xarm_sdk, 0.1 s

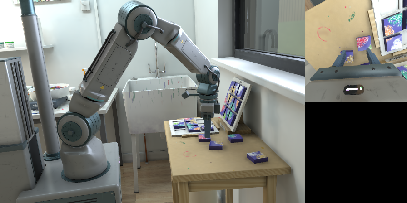R 526 90 50, -2 1 -100, 39 92 0, 64. Camera 202 -848 434, 12 96 -25, 99 -14 -8
arm.set_servo_cartesian([525.8, 90.0, 50.5, -180.0, -1.5, 157.2])
arm.set_gripper_position(496)

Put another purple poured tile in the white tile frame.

arm.set_servo_cartesian([537.9, 54.7, 45.9, -179.9, -0.3, 154.1])
